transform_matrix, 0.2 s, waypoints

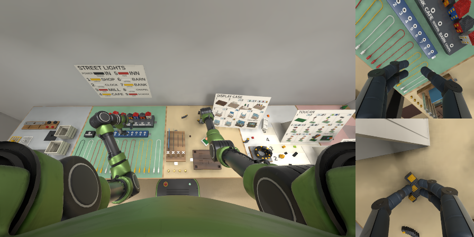R 641 -214 18, -3 1 -100, -98 17 3, 13, tips 0 -14 146, 12 15 147, -12 17 147. L 451 340 221, 0 0 -100, 74 -67 0, 24, tips 0 21 146, 12 -20 147, -12 -20 147. Base. Head 0 59. Camera 100 1 960, 51 0 -86, 0 -100 0
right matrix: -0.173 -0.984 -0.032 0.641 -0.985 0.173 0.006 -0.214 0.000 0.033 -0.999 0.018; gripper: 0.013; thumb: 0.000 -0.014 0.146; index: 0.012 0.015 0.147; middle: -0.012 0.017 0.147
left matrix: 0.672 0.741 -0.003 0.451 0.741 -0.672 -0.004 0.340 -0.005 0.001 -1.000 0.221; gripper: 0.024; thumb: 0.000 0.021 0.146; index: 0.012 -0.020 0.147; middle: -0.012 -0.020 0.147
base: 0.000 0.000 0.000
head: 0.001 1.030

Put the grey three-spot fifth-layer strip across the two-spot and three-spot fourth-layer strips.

right matrix: -0.257 -0.966 0.028 0.641 -0.966 0.258 0.005 -0.215 -0.013 -0.026 -1.000 0.052; gripper: 0.000; thumb: 0.000 -0.009 0.144; index: 0.012 0.011 0.146; middle: -0.012 0.010 0.145
left matrix: 0.672 0.741 -0.003 0.452 0.741 -0.672 -0.004 0.340 -0.005 0.001 -1.000 0.221; thumb: 0.000 0.020 0.146
